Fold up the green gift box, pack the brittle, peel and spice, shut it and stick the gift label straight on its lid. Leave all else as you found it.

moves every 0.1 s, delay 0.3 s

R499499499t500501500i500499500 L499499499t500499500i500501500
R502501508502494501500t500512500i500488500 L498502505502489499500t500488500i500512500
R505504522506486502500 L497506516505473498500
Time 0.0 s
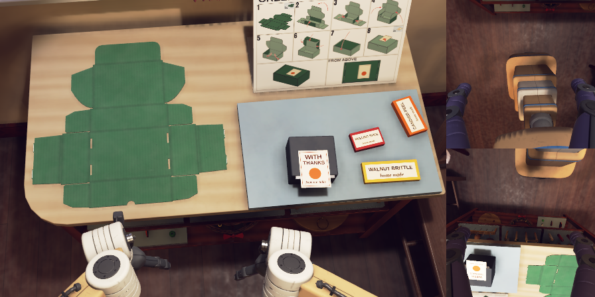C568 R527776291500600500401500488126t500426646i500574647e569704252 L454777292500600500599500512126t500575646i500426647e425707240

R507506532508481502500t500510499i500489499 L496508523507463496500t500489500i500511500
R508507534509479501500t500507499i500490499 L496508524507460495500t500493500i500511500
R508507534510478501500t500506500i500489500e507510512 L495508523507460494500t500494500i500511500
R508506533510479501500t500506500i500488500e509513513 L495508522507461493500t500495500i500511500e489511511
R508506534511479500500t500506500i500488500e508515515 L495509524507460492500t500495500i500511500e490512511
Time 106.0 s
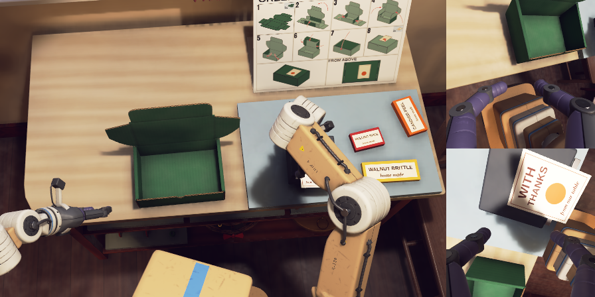C568 R547814369501600500530500405078t500453646i500547646e566742316 L431807333545581537589456489035t500526646i500475646e354760274

B523446455
B521451459
B519457464
B515468473
B509481484
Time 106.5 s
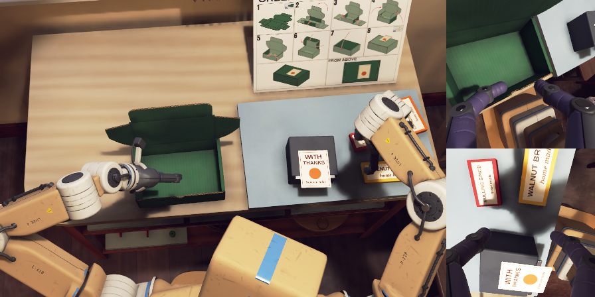C568 R594814371500600500515500401078t500453646i500547646e602742316 L473807354550582529587456475035t500526646i500475646e386760306

hold
hold
hold
hold
hold
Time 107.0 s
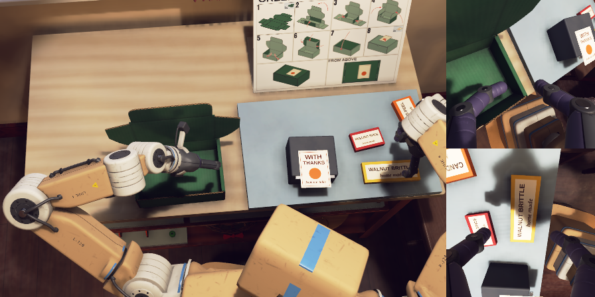C568 R613814370500600500508500400078t500453646i500547646e621741314 L491807361551582526585456469035t500526646i500475646e405761322

L501499499
hold
hold
hold
R504515495
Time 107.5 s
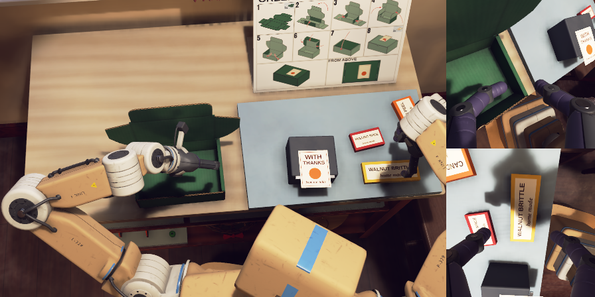C568 R613814370500600500508500400078t500453646i500547646e621742314 L491807361552582526585456469035t500526646i500475646e405760322

R506530492500501500500
R505536493
R502535496
R500532498501500501500
R500526499
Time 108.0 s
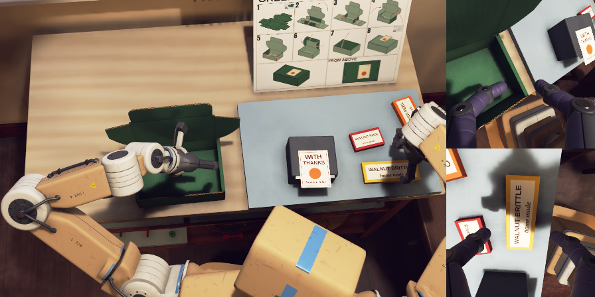C568 R614823368501600499507499400078t500453646i500547646e626745314 L491807361552582526584456469035t500526646i500475646e405760322

R500519499
R500513499
R500506499
hold
hold
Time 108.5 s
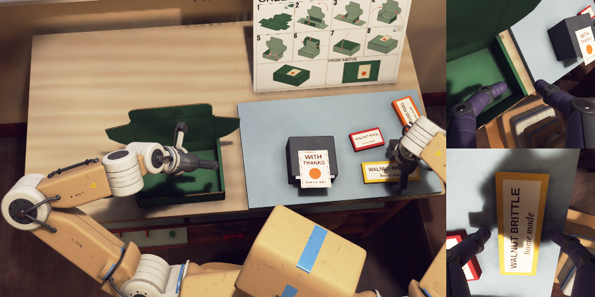C568 R614838368500600500507500400078t500453646i500547646e633753317 L491807361552582526585456469035t500526646i500475646e405760322

Rt500505500i500495500
hold
Ri500495500
Rt500504500i500495500
Rt500504500i500495500
Rt500505500i500495500
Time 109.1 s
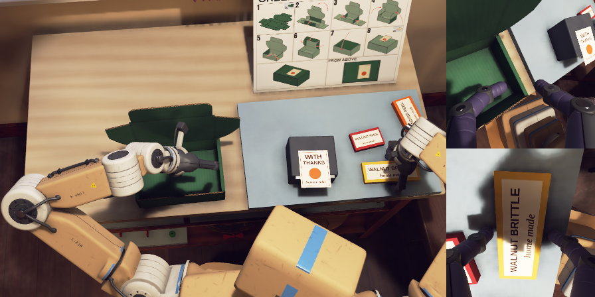C568 R614839368500600500507500400070t500457646i500544646e634754317 L491807361552582526585456469035t500526646i500475646e405760322

Rt500505500i500495500
Rt500505500i500495500
Rt500500499i500495500
Rt500499500i500495500
Rt500503500i500497500
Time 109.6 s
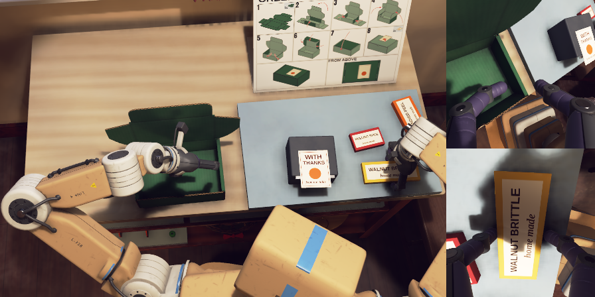C568 R614839368500600500507500400059t500463646i500538646e634754317 L491807361552582526585456469035t500526646i500475646e405760322

Rt500509499i500490499
Rt500514498i500483497
Rt500514497i500479496
Rt500514497i500478495
Rt500514497
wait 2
R500498499
R501492499
R500482498500501500500
R495469497500506500500
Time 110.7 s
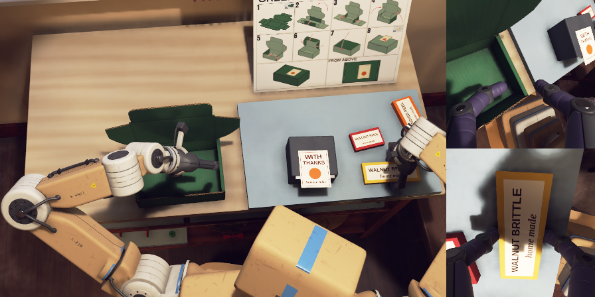C568 R614839368500600500507500400053t500466646i500535646e634754317 L491807361552582526585456469035t500526646i500475646e405760322

R489460495500511500500
R479458491500515500500e481479493
R470462487500516500500e477476491
R463469484500516500500e475477491
R458475482499517500500e476482493
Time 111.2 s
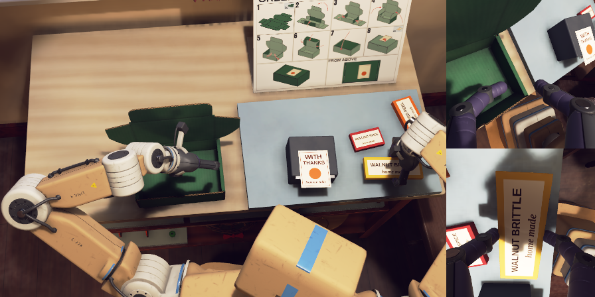C568 R612827367500600500498500400053t500466646i500535646e631748315 L491807361552582526585456469035t500526646i500475646e405760322

R455483481499517500500e479490498
R457489482500515500500e482493500
R473495488500509501500e488496500
R491498495
hold
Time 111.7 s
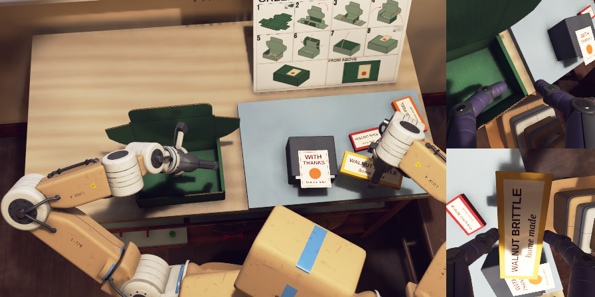C568 R592812358501600500467501406053t500466646i500535646e620737310 L491807361552582526585456469035t500526646i500475646e405760322

hold
hold
hold
B500503503
B500511513
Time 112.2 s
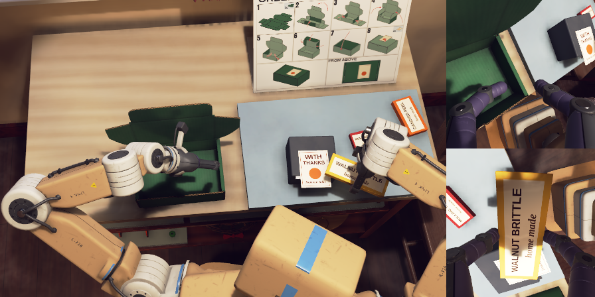C568 R585811356500600500460500408053t500466646i500535646e617736309 L491807361552582526585456469035t500526646i500475646e405760322

B499522527
B498533541
B498542552
B497549562
B496555568
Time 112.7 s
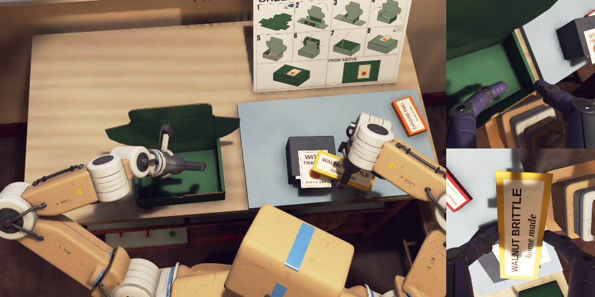C568 R576811358499600500464500407053t500466646i500535646e610736313 L483807360550582528586457473035t500526646i500475646e398760317

B496557570
B496558571
B496556569
B496550563
B497543553
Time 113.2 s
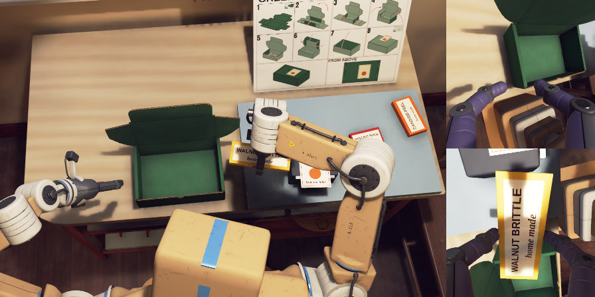C568 R519811368500600500489500401053t500466646i500535646e569736332 L428807345541582540590456496035t500526646i500475646e362760286

B498533541
B499523528
B500510512
hold
hold
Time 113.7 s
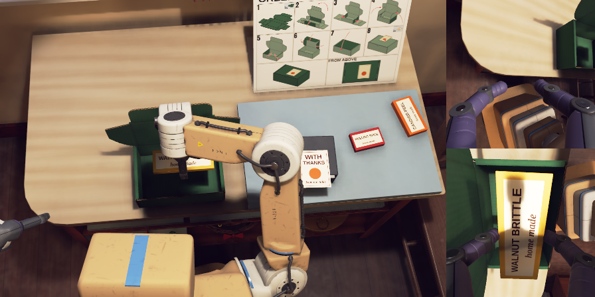C568 R475811365500600500510500400053t500466646i500535646e529736340 L390807324533582548589456514035t500526646i500475646e336760250

hold
hold
hold
hold
R502514500
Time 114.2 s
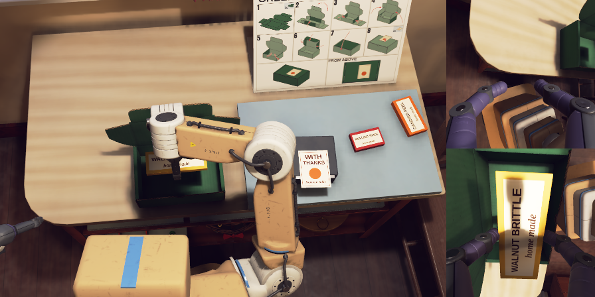C568 R473811364500600500511500401053t500466646i500535646e524736340 L389807323532582548589456515035t500526646i500475646e334760246

R503529500
R503533500
R502533500
R501534499500501500500
R501532499
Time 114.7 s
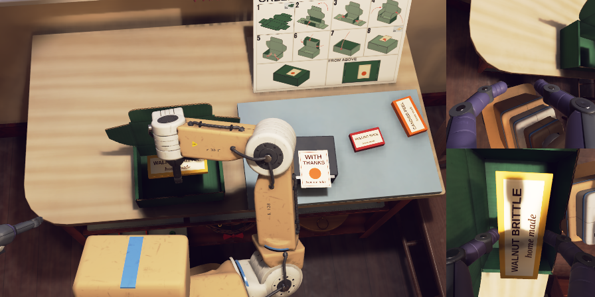C568 R473820365500600500511500401053t500466646i500535646e525739344 L389807323532582548589456515035t500526646i500475646e334760246

R501531499
R501529499
R502521500e497510507
R501513499
R501505499
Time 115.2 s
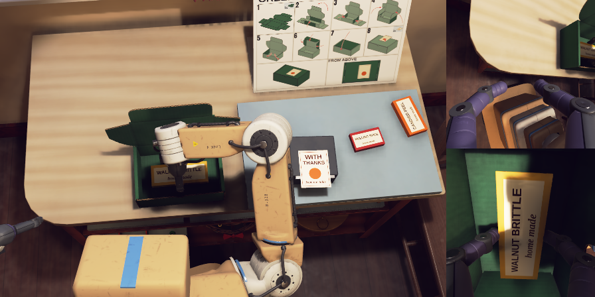C568 R473838365500600500510500400053t500466646i500535646e524749352 L389807323532582548589456515035t500526646i500475646e334760246

hold
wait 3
R501499500
hold
hold
R501499500t500511498i500484497
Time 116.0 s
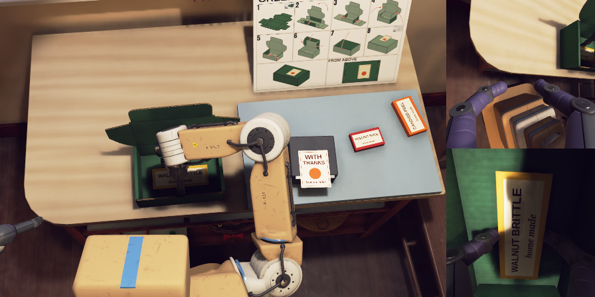C568 R473844365500600500510500400053t500466646i500535646e523752354 L389807323532582548589456515035t500526646i500475646e334760246

Rt500504499i500495499
Rt500499500i500501500
Rt500497500i500503500
Rt500495500i500505500
Rt500493500i500506500
Rt500495500
Rt500498500i500504500
R501497499i500503500
R501486499i500501500
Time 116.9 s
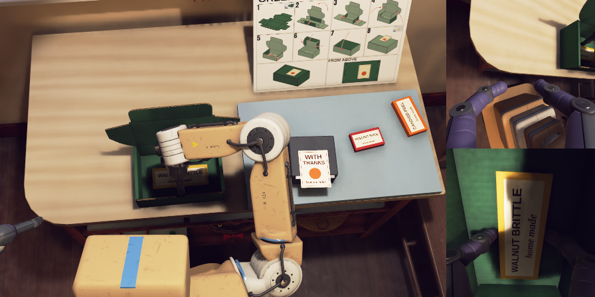C568 R473844365500600500510500400063t500460646i500540646e523752354 L389807323532582548589456515035t500526646i500475646e334760246

R501472499i500498500
R501458499
R504452499501502501500
R522463497504512504500
R543481495508522507500e556494490
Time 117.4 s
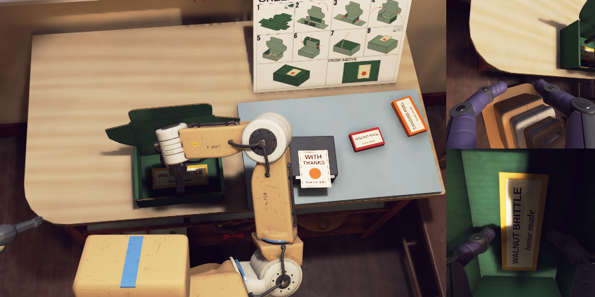C568 R473838365500600500510500400068t500458646i500543646e524749352 L389807323532582548589456515035t500526646i500475646e334760246

R556492501509528510500e570505489
R561495509509530512500e574514485
R557496520508528512500
R551497529506526512500
R546498539505523511500
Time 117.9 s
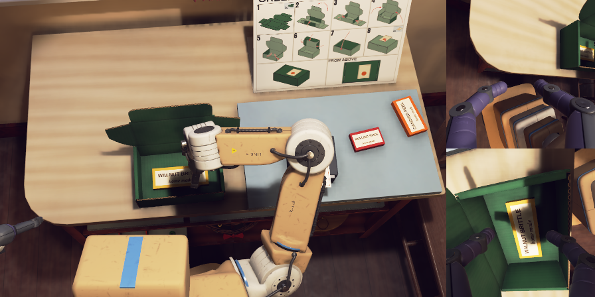C568 R489822365491599512480510403067t500458646i500541646e549744345 L389807323532582548589456515035t500526646i500475646e334760246

R540499546505521510500
R536499551504519510500
R531499554504517510500
R527499557504515509500e502510504
R524499558503513508500e494506510
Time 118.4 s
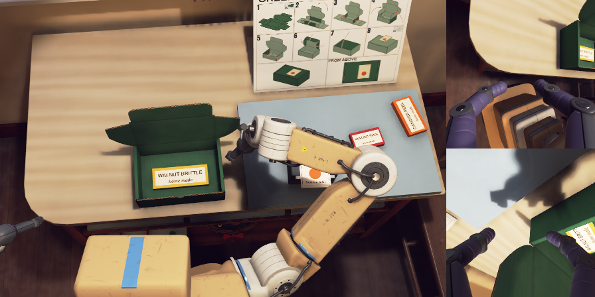C568 R515821384478593530436509424066t500458646i500541646e578759338 L389807323532582548589456515035t500526646i500475646e334760246

R521498558503508505500e484503518
R518499555502504502500
R510499535502502500500
R503499513
R501498501
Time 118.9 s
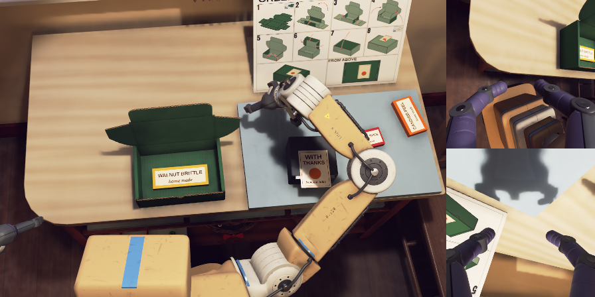C568 R528821415471587539419499442066t500458646i500541646e578765342 L389807323532582548589456515035t500526646i500475646e334761246

hold
hold
B499494496
B498482489
B496469481
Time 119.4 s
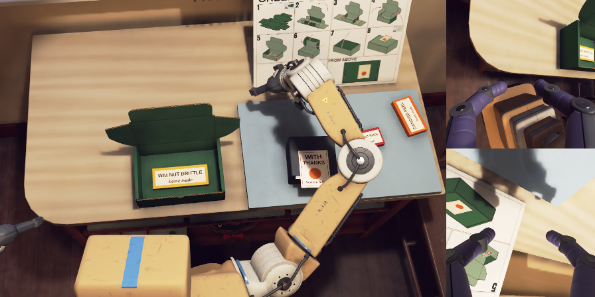C568 R531820424471587541418499443066t500458646i500541646e573765346 L389807323532582548589456515035t500526646i500475646e334761246

B494458473
B492450468
B491442464
B491440462
B491441462
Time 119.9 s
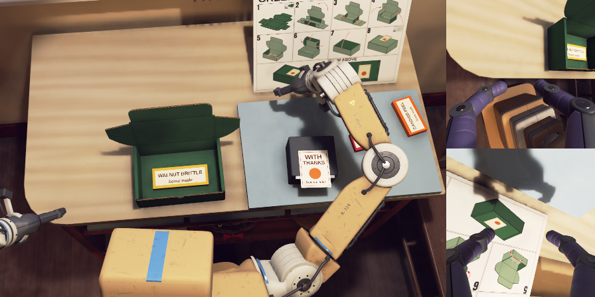C568 R552821424474587543415500448066t500458646i500541646e590765343 L405807330535582546589456510035t500526646i500475646e346760257

B491443464
B492449468
B494458473
B495467479
B497480488
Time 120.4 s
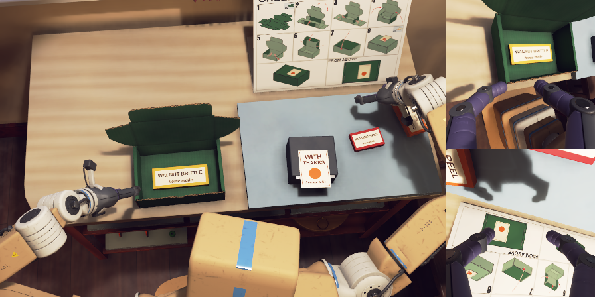C568 R607821416480587546408500460066t500458646i500541646e633765331 L448807344541582541590457498035t500526646i500475646e379761279

hold
hold
hold
hold
R502509498t500498500i500502500
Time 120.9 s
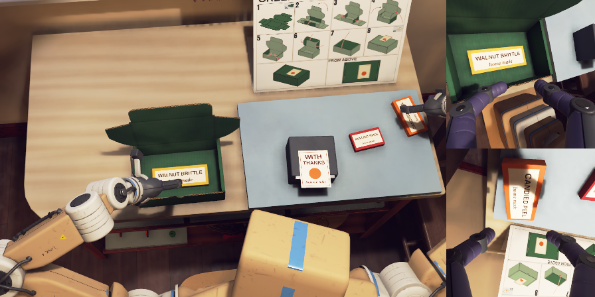C568 R632821410483587547406500466066t500458646i500541646e652764323 L468807348543582538590457492035t500526646i500475646e394761288

R502518497t500495500i500505500
R502522496 L499499499
R502522496
R501522497e505515501
R500523498
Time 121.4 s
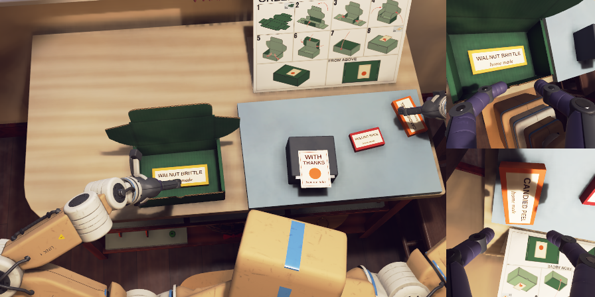C568 R631824410483587547406500466068t500457646i500542646e653767323 L468807348543582538590456492035t500526646i500475646e395761288

R500519499
R500513499
hold
hold
R499500499
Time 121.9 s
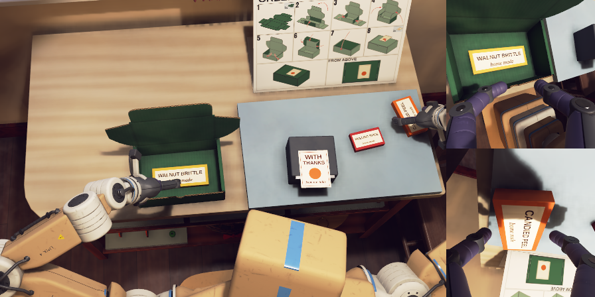C568 R632838409483587547406500466076t500454646i500546646e656774322 L468807348543582538590456492035t500526646i500475646e394761288

hold
R500500499t500505500i500494501
hold
Rt500505500
Rt500505500i500495500
Rt500499500
hold
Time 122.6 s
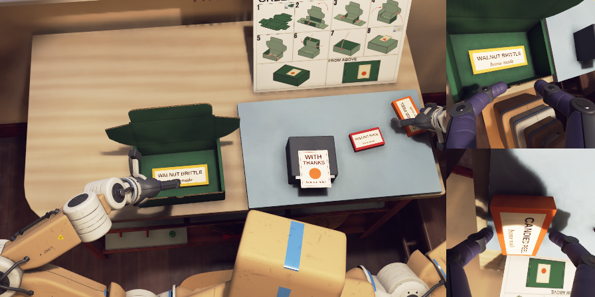C568 R632839409482586547406499466071t500457646i500545646e656775322 L468807348543582538590456492035t500526646i500475646e394761288

Rt500503500
Rt500508499i500490499
Ri500489499
Rt500506499i500492500
hold
Rt500505500
hold
Rt500509499i500492499
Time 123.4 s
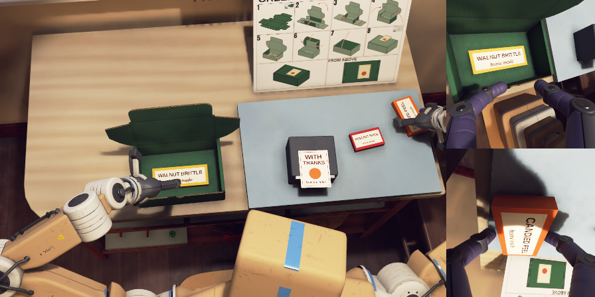C568 R632839409483586547406500466061t500459646i500537646e656775322 L468807348543582538590456492035t500526646i500475646e395761288

R499499499t500510499i500490499
R500491499t500510499i500489499
R498481498500498500500t500510499i500487498
R488469496498489498500t500510498i500484497
R477461493496478496500t500511498i500482497
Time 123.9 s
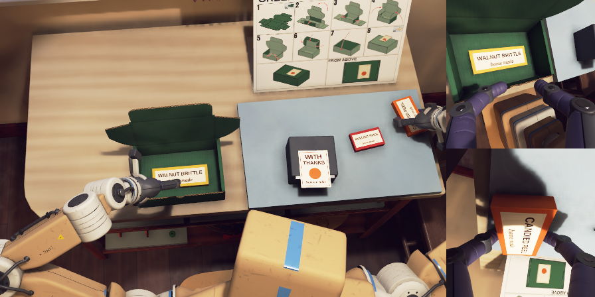C568 R632839409483587547406500466052t500466645i500535646e656775322 L468807348543582538590456492035t500526646i500475646e394761288

R464462489496475496500t500512497i500481496
R454467486496475497500t500514497i500480496
R450475484497478498500
R446480483498480499500e481482509
R445485482498481500500
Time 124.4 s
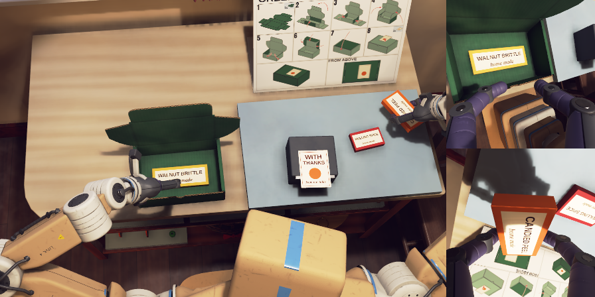C568 R620823405474590536421502439051t500467646i500534646e650766326 L468807348543582538590456492035t500526646i500475646e395761288

R444489481498482501500
R444492482498483501500
R444493482499483501500
R444495481500483502500
R444496481500484503500e478495512
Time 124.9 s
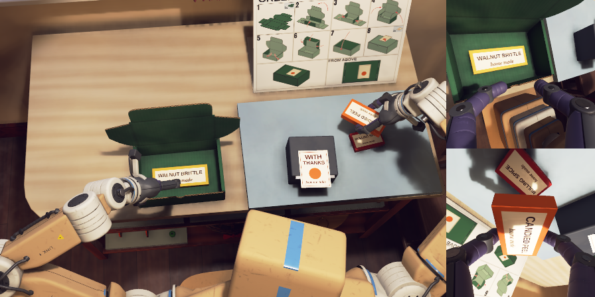C568 R591814395465591522447500415051t500467646i500534646e641757330 L468807348543582538590456492035t500526646i500475646e394761288

R443498481500484503500i500479495e474495514
R444499482500484502500e473497515
R445500482500484503500e471500516
R445502482500484504500e471503515
R446504482501484505500e470505515
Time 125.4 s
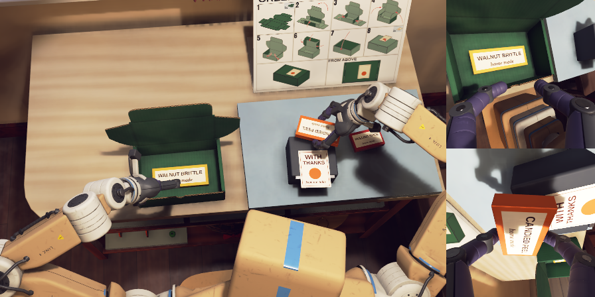C568 R560813385458590510476499403051t500467646i500534646e629754337 L468807348543582538590456492035t500526646i500475646e395761288

R446505482501484505500e468505514
R444506482501488504500
R449507484501493503500
R469504489501496502500
R490500495
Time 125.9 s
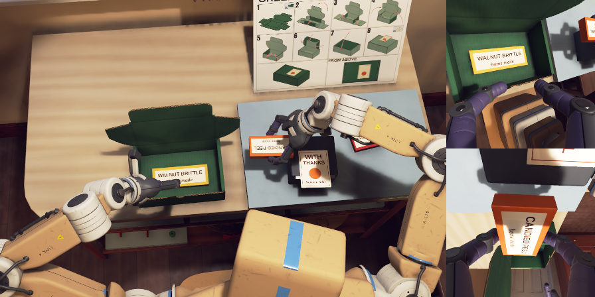C568 R529816375452588497505499400051t500467646i500534646e612755344 L467807348543582538590456492035t500526646i500475646e394760288

hold
hold
hold
hold
R502499499
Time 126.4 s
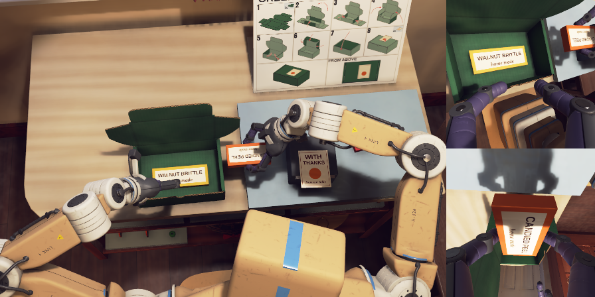C568 R518817371450587495510500401051t500467646i500534646e603756347 L468807348543582538590456492035t500526646i500475646e395760288

R503499499
hold
hold
hold
R501498499 B499502499
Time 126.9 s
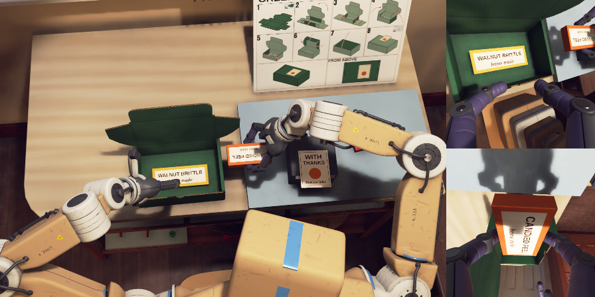C568 R518817371450587495510500401051t500467646i500534646e603756347 L467807348543582538590456492035t500526646i500475646e394761288

B496511500
B492524500
B488536500
B485545501
B484550501
B483552501
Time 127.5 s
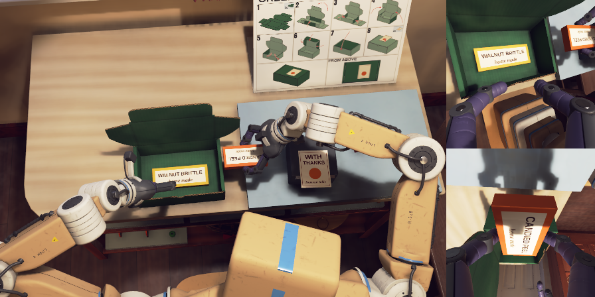C568 R514817369450586495510500401051t500467646i500534646e598756344 L463807346543582538590457492035t500526646i500475646e389761286

B483551501
B485546500
B487539500
B491528501
B496514501
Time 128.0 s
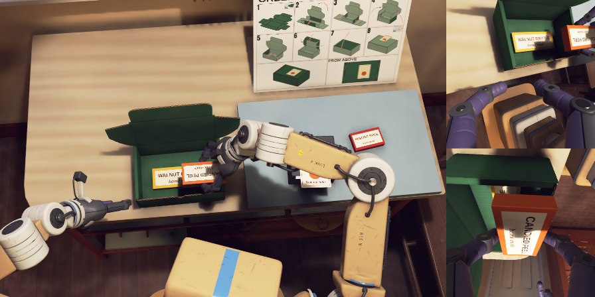C568 R487817357450587495510500401051t500467646i500534646e573756333 L436807334543582538590456492035t500526646i500475646e364761274

hold
hold
hold
hold
hold
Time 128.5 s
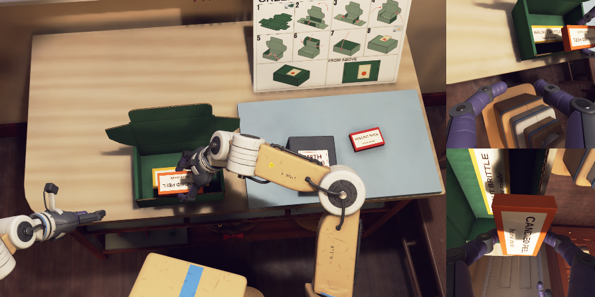C568 R476817352450587495511500401051t500467646i500534646e561756328 L425807329543582538590456492035t500526646i500475646e352760269

hold
R501499501
R499501513
R497505526
R497511528
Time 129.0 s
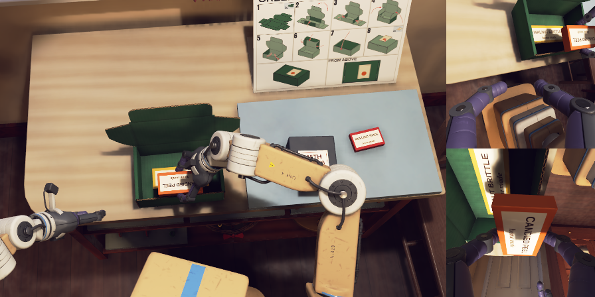C568 R475817352450587495511500401051t500467646i500534646e560756328 L425807329543582538590456492035t500526646i500475646e352761268

R498517524
R499525513
R500531503
R502532499
R502529498
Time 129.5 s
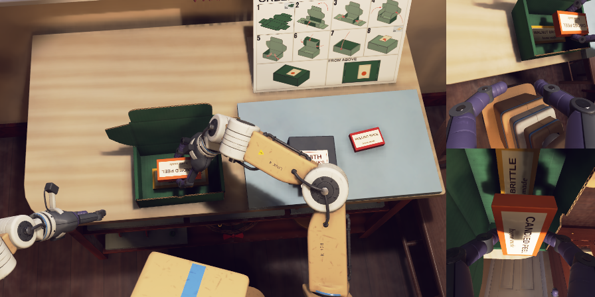C568 R474823364450587494511500401051t500467646i500534646e553760330 L425807329543582538590456492035t500526646i500475646e352761269

R501521498
R501512499
R501505499
hold
hold
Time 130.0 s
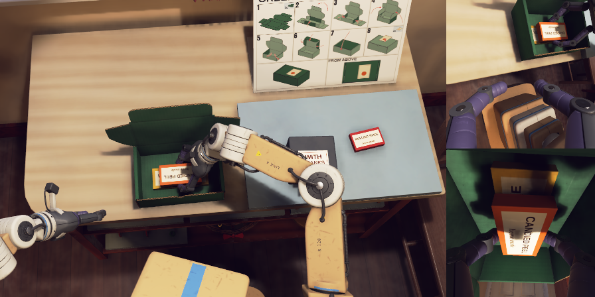C568 R473839365450587495511500401051t500467646i500534646e554769334 L425807329543582538590456492035t500526646i500475646e352761269

Rt500507499i500489498
Rt500501500i500500501
Rt500498500i500502500
Rt500496500i500504500
Rt500493500i500505500
Ri500505500
Rt500497500i500502500
hold
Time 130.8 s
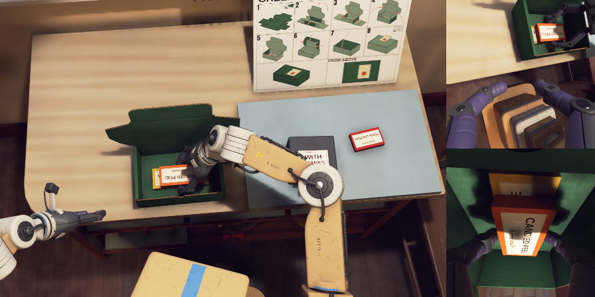C568 R473841365450587495511500401056t500465646i500537647e554770334 L425807329543582538590456492035t500526646i500475646e352761269

R501492499
R501480499
R502467499500501500500
R504456499500502500500
R518458499499507498500
